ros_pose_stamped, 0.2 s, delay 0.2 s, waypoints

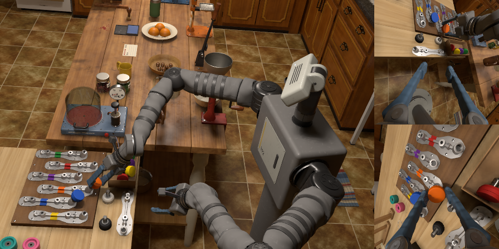R 694 -205 23, 56 -11 -82, -77 -44 -47, 46. L 485 10 122, 40 -58 -70, -45 -80 40, 53. Camera 712 994 1346, -22 -73 -65, -97 21 9
right_pose: {position: {x: 0.6936, y: -0.2045, z: 0.0225}, orientation: {x: -0.802, y: 0.518, z: -0.278, w: 0.111}}
right_gripper: {position: 0.0463}
left_pose: {position: {x: 0.4846, y: 0.0098, z: 0.1217}, orientation: {x: 0.908, y: -0.166, z: 0.273, w: 0.272}}
left_gripper: {position: 0.0535}

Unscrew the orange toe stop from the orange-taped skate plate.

right_pose: {position: {x: 0.6916, y: -0.2041, z: 0.0265}, orientation: {x: -0.955, y: 0.023, z: -0.292, w: -0.052}}
right_gripper: {position: 0.0370}
left_pose: {position: {x: 0.4838, y: 0.0103, z: 0.1209}, orientation: {x: 0.908, y: -0.169, z: 0.268, w: 0.273}}
